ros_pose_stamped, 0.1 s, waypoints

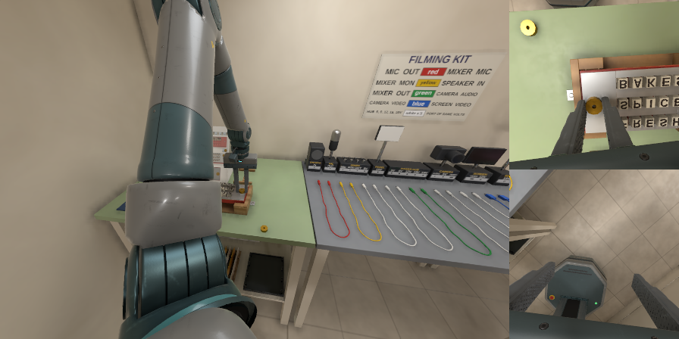R 514 -96 257, 0 0 -100, 0 -100 0, 128. L 349 622 77, -1 0 -100, -83 56 1, 26. Base. Head 60 31. Camera 99 79 532, 43 74 -51, 86 -50 0
right_pose: {position: {x: 0.5136, y: -0.0955, z: 0.2574}, orientation: {x: 1.000, y: -0.001, z: -0.001, w: 0.000}}
right_gripper: {position: 0.1280}
left_pose: {position: {x: 0.3488, y: 0.6216, z: 0.0772}, orientation: {x: 0.470, y: -0.883, z: -0.002, w: 0.002}}
left_gripper: {position: 0.0262}
base: {forward: 0.0000, left: 0.0000, turn_left: 0.000}
head: {pan: 1.045, tilt: 0.535}

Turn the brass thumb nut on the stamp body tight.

right_pose: {position: {x: 0.5136, y: -0.0955, z: 0.2573}, orientation: {x: 1.000, y: 0.000, z: 0.000, w: 0.000}}
left_pose: {position: {x: 0.3498, y: 0.6208, z: 0.0780}, orientation: {x: 0.735, y: -0.678, z: -0.001, w: 0.003}}
left_gripper: {position: 0.0362}
head: {pan: 1.035, tilt: 0.539}
